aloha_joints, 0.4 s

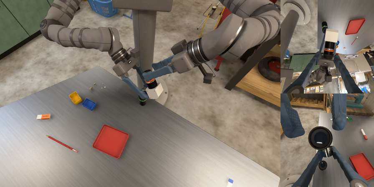R joints 60 26 -70 110 -150 66 -12, 557 94 146, 43 64 -63, 90 -38 23, 24. L joints 74 45 -60 94 -96 99 -101, 533 111 256, -11 -68 -73, 89 -39 23, 50. Camera 857 132 662, -49 -11 -87, -16 99 -3
[1.291, 0.778, -1.044, 1.636, -1.682, 1.726, -1.761, 0.40, 1.050, 0.451, -1.215, 1.914, -2.623, 1.161, -0.205, 0.19]

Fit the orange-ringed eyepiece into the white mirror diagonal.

[1.386, 0.825, -1.047, 1.565, -1.653, 1.851, -1.861, 0.40, 1.201, 0.437, -1.261, 1.650, -2.362, 1.286, -0.446, 0.00]
